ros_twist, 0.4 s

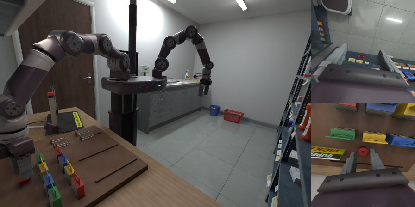R 224 -659 69, 0 0 -100, 95 30 0, 42. L 322 432 227, 0 0 -100, 0 100 0, 94. Base. Camera 783 -658 438, -64 72 -28, 73 68 7

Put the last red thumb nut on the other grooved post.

right_twist: {linear: {x: 0.000, y: -0.002, z: -0.067}, angular: {x: 0.00, y: 0.00, z: 0.00}}
right_gripper: {position: 0.042}
left_twist: {linear: {x: 0.000, y: 0.000, z: 0.000}, angular: {x: 0.00, y: 0.00, z: 0.00}}
left_gripper: {position: 0.094}
cmd_vel: {linear: {x: 0.000, y: 0.000}, angular: {z: 0.000}}
